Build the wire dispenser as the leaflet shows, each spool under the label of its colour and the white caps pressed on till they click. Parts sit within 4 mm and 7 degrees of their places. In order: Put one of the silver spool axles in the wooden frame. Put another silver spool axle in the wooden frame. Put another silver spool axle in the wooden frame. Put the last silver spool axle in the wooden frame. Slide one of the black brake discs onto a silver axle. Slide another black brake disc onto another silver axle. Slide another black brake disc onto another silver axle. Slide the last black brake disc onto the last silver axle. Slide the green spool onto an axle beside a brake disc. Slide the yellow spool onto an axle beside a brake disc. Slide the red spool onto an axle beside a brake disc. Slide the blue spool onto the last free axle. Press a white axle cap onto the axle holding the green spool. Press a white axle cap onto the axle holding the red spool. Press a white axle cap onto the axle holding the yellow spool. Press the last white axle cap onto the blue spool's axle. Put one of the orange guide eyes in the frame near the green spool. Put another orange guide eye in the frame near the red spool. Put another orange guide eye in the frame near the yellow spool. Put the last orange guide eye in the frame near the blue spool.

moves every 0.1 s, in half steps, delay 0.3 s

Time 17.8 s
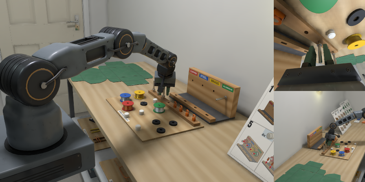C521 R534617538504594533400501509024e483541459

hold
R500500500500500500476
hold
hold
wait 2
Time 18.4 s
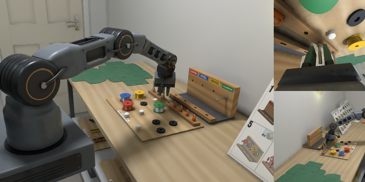C521 R534618538504594533400501509024e483541459

hold
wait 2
R500484500
R500470500
R504470498496496491500
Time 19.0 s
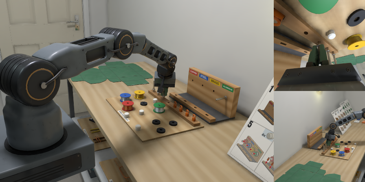C521 R534618538504594533400501509008e483541459

R509480496492490482500
R513488495489486474500
R516492496488484470500
R516498496487482469500
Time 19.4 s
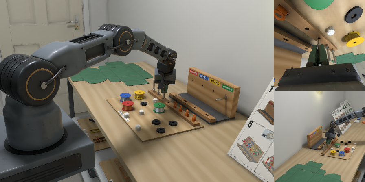C521 R534613538506594532400503507008e482538459

R517498495486480467500
R518498492486480467500
R517496495487482469500
R517498495487482469500
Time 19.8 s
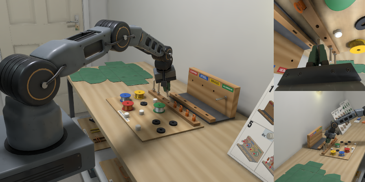C521 R538612537522594526403524494008e480535460

R519498494489480468500
R519498494489480468500
R518496497487480469500
R518498497488480470500
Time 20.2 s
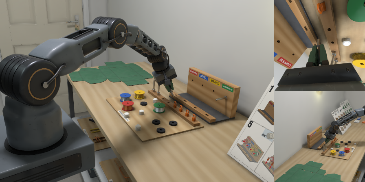C521 R541611535540589521413544477008e477533461

R520498496488478470500
R520496496488478470500
R518496497487478469500
R518496497487478469500
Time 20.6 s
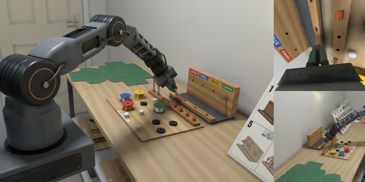C521 R545611535556580521431560460008e476531462

R520496496488478470500
R522496495488478470500
R520496496488476470500
R519496499488476470500
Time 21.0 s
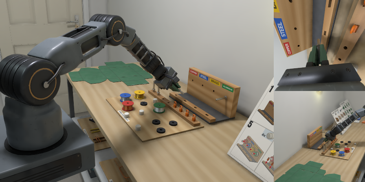C521 R549610534569568525453568444008e475531462

R519496499488476470500
R521496498488476470500
R520496496486474471500
R521494498487474473500
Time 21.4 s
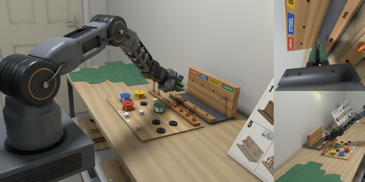C521 R553610533577555532479569431008e477531461

R522494500487474473500
R523496499487476473500
R523498499487476475500
R522498500489480479500
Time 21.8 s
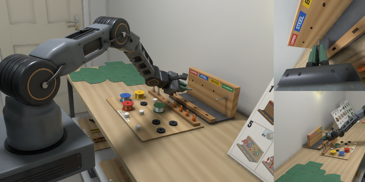C521 R558609533580543542507564423008e479533460

R522496502493484483500
R524496505496490491500
R525498507498496494500
R518498506
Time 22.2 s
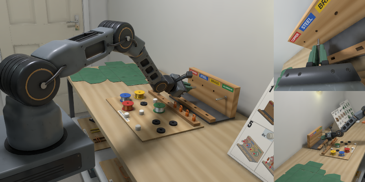C521 R563609532579533552531553421008e483536458

R509500505
hold
hold
hold
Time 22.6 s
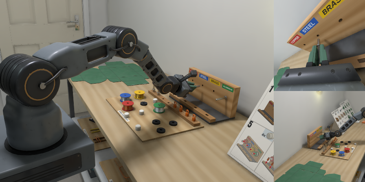C521 R567608534578530555537549421008e485540457

R508498503
R514496507499498503500
R516498508
R516498506500500500500
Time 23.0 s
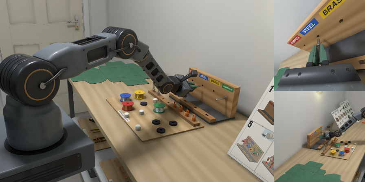C521 R568608534578530555537549421008e485540457

R512500504
R507500501
hold
hold
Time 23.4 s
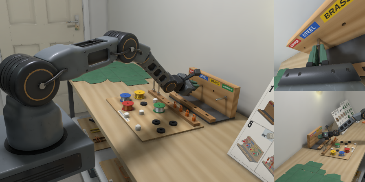C521 R571608536577531556537549421008e486543457

R500500500
R495500498
R492500497
R494500496
R499500498498500501500
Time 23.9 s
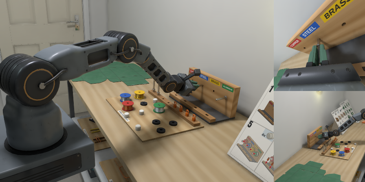C521 R571608536577531556537549421008e486543457

R504500500499500503500
R508498503499500503500
R509500505
R508500503
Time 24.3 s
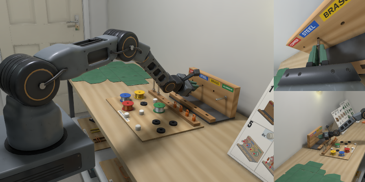C521 R570608535577532555537549421008e486542457

hold
hold
hold
R508500503
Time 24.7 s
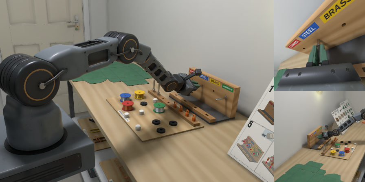C521 R572608536577533555536549421008e486544456

R516500508
R521500509
R519500509
R513498505
R506498504
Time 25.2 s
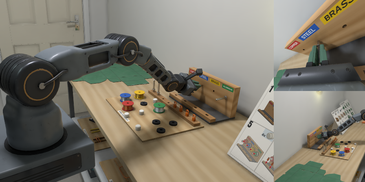C521 R574608537577533555536549421008e487546456

hold
hold
R500500500500500500516
hold
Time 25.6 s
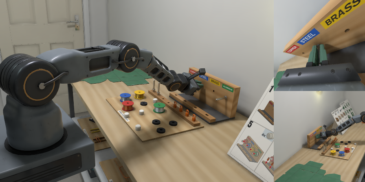C521 R577608538577533555536549421008e488551456

hold
hold
hold
R500500500
hold
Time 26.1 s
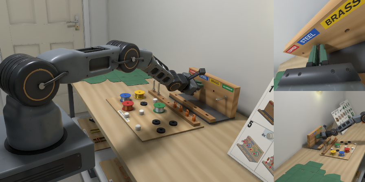C521 R577608538577533555536549421010e488551456

R487500495
R473500487498500501500
R463498483489504500500
R458500483479510502500
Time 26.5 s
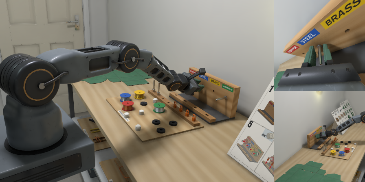C521 R577608538577533555536549421024e488551456

R453500487474512504500
R448498494473510507500
R444494500471510508500
R438492507472508510500
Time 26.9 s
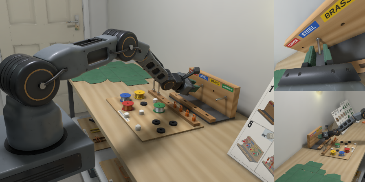C521 R569608535578537550533543416024e485541457

R432490513472506512500
R432488520475504513500
R426484526474502515500
R425482533475500517500
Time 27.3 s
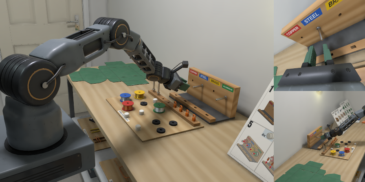C521 R557606535579550536526527407024e478532460

R426480540475498519500
R431482542476496521500
R443486539480494519500
R457494533485494517500
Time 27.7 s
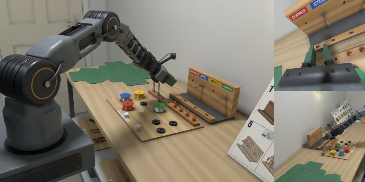C521 R542603540574563525523511403024e470528464

R476506521491496510500
R490516508496498506500
R498514501
R502508499
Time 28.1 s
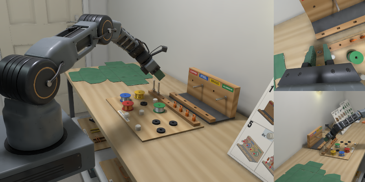C521 R530600548564575517525500403024e465532468

hold
hold
hold
R502514499
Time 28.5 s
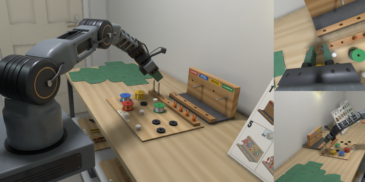C521 R529603549562577516526499403024e465535469

R502530499
R503546501
R503550501
R500546500
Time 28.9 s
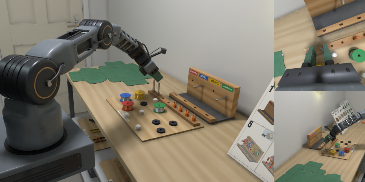C521 R529604549562577516526499403024e465536469

R500532500
R500518500
R500510500
hold
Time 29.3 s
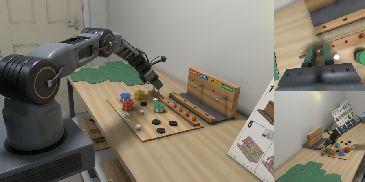C521 R529614549562577516526499403024e466544470

hold
hold
R499500498499498498476
hold
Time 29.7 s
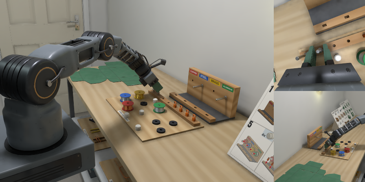C521 R529616549562577516526499403024e466546470

R500500500500500500500
hold
hold
hold
hold
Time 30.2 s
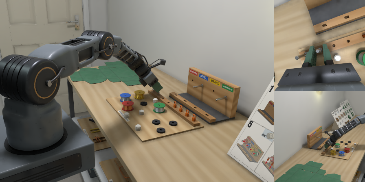C521 R529616549562576516527499404018e466545470

hold
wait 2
R500486500
R502470499502502499500
R505462496507508501500
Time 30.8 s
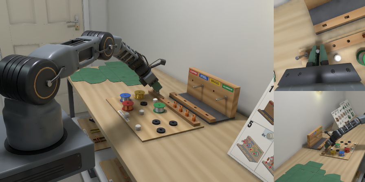C521 R529616549562577516526499404008e466545470

R510466492515514505500
R516476487519520505500
R517484484524524505500
R517490484525526507500
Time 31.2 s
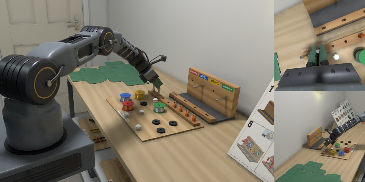C521 R530611549562576517523503403008e466541469

R517492484527528508500
R518496482527528508500
R518496482526528506500
R517498484525526507500
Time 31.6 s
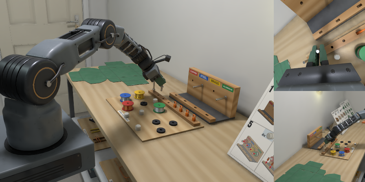C521 R533607546562576519504521402008e468535467

R517498484525526507500
R516500482526528506500
R516498482526528506500
R517498484526526506500
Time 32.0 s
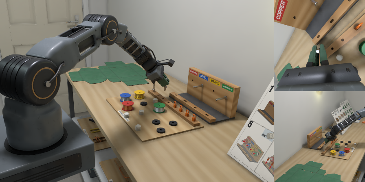C521 R537607542562576521483539410008e470531465

R517500484526526506500
R516502482527526508500
R516500482527528508500
R516498482525528507500
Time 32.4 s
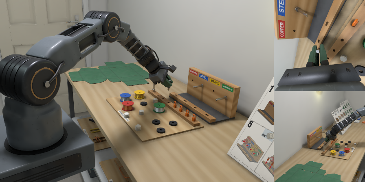C521 R541607538563574523464554424008e472528463

R516500482525526507500
R517502484526526506500
R516502482527528508500
R516500482527528508500
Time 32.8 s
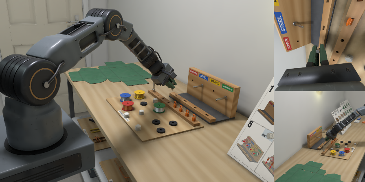C521 R544607535563573525447565445008e473527461

R516500482526526506500
R517500484526526506500
R517500484526526506500
R518502482526526506500
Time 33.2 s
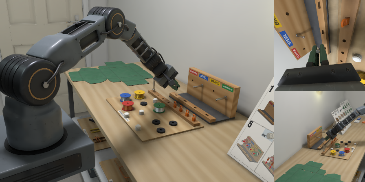C521 R548607531564572526434570472008e475525459

R516502482527528508500
R516502482527528508500
R516502482525526507500
R519500483525526507500
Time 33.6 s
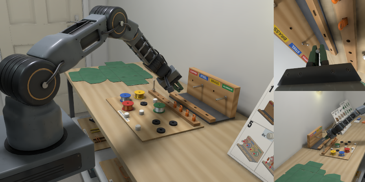C521 R552608527566570527428569500008e477524458

R519500483527526508500
R519502483527526508500
R518500482526528506500
R519500483526528506500
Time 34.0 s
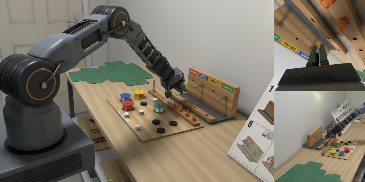C521 R555608524568568527426562527008e479524456

R519500483526526506500
R521502483527526508500
R523502482527526508500
R524500484526526506500
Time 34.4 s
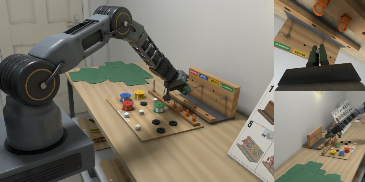C521 R559608520570567527432550553008e481524455

R524500484526526506500
R526500485526526506500
R527500487525524507500
R527498491522520506500
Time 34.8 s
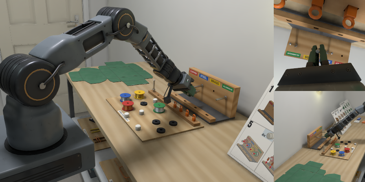C521 R564608516571565526442533574008e483525453

R528498495517516504500
R529500503510510502500
R525500509
R516500508
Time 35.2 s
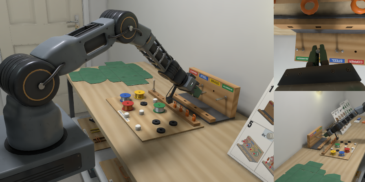C521 R570608514572564525455517588008e485527452

R510498504500500500500
hold
hold
hold
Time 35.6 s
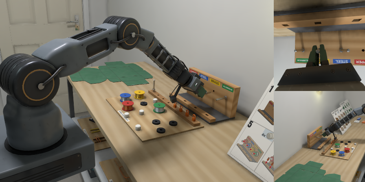C521 R575609515573564525457514589008e487531452

R506496504
R512496508502500499500
R516498508
R516500506
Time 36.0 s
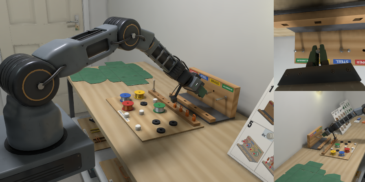C521 R575608515572564524457514589008e488532452

R510500504
R505498502
R503500501
hold
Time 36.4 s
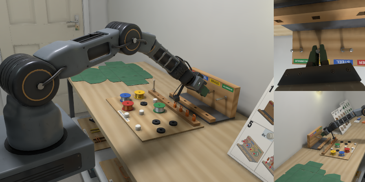C521 R578608517573564525458513590008e489536452

hold
hold
R508498503
R516498508
R521500509
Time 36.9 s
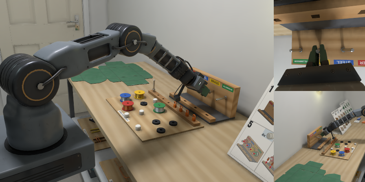C521 R579608517573564525458513590008e489537452

R521500509500500500500
R514500507
R506500504
R503500501
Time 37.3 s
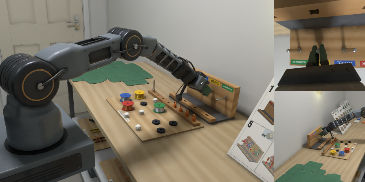C521 R582608519573564525458513590008e490541453

hold
hold
hold
R500500500500500500516
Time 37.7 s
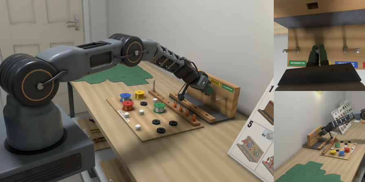C521 R584608520573564525458513590008e490545453

hold
hold
hold
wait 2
R492500497
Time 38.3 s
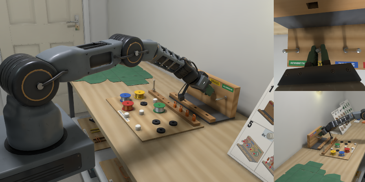C521 R584608520573564525458513590018e491545453

R481500491
R469496489503506503500
R460496488506514510500
R460498493511518517500
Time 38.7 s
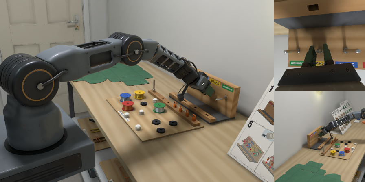C521 R583608519573564525458513590024e490544453

R462498498516522522500
R467496503516526522500
R468496507516526524500
R471496508516526524500
